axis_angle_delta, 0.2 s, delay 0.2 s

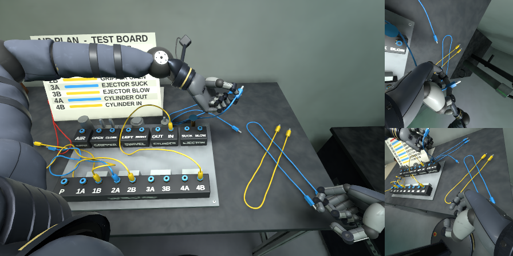R 329 -151 126, -60 61 -52, 80 48 -35, 13, tips 17 27 107, 18 67 107, 6 43 75, -10 40 66, -21 39 59. L 519 89 212, 6 -99 10, -30 8 95, 0, tips 18 -35 106, 18 -57 108, 7 -45 63, -10 -42 56, -22 -42 51. Base. Head 26 49. Camera 121 34 526, 59 29 -75, 44 -90 0

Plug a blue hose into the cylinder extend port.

right position: 0.0 0.0 0.0; gripper: 1.3; thumb: 0.0 0.0 0.0; middle: 0.0 0.0 0.0; ring: 0.0 0.0 -0.1; little: 0.1 0.0 0.1
left position: -0.1 3.7 1.1; rotation: -0.50 0.74 0.45 28.8; gripper: 0.0; thumb: 0.2 -1.8 -1.0; index: 0.4 1.8 -1.1; middle: 0.0 0.0 0.0; ring: 0.0 -0.1 0.0; little: 0.1 0.0 0.0
base: 0.0 0.0 0.0
